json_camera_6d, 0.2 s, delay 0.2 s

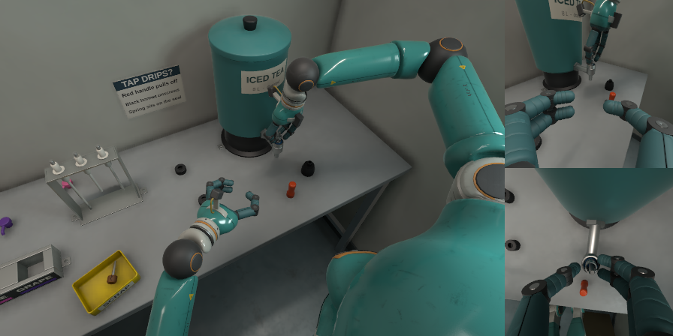R 75 -93 828, -15 47 87, 78 -48 40, 24, tips 0 -21 146, 12 21 147, -12 20 147. L -28 51 706, 43 -50 75, 89 36 -27, 36, tips 0 27 130, 12 -26 130, -12 -26 131. Base. Camera 756, 1 -62 -78
{"right": {"position": [0.075, -0.093, 0.828], "rotation": [-0.605, -0.737, 0.301, 0.783, -0.481, 0.395], "gripper": 0.024, "thumb": [0.000, -0.021, 0.146], "index": [0.012, 0.021, 0.147], "middle": [-0.012, 0.020, 0.147]}, "left": {"position": [-0.028, 0.051, 0.706], "rotation": [0.137, -0.783, -0.606, 0.891, 0.364, -0.269], "gripper": 0.036, "thumb": [0.000, 0.027, 0.130], "index": [0.012, -0.026, 0.130], "middle": [-0.012, -0.026, 0.131]}, "base": [0.000, 0.000, 0.000]}

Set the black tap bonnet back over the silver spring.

{"right": {"position": [0.076, -0.103, 0.815], "rotation": [-0.605, -0.737, 0.301, 0.783, -0.481, 0.395], "gripper": 0.026, "thumb": [0.000, -0.023, 0.146], "index": [0.012, 0.022, 0.147], "middle": [-0.012, 0.022, 0.147]}, "left": {"position": [-0.028, 0.051, 0.707], "rotation": [0.137, -0.784, -0.606, 0.891, 0.364, -0.269], "gripper": 0.036, "thumb": [0.000, 0.027, 0.130], "index": [0.012, -0.026, 0.130], "middle": [-0.012, -0.026, 0.131]}, "base": [0.000, 0.000, 0.000]}
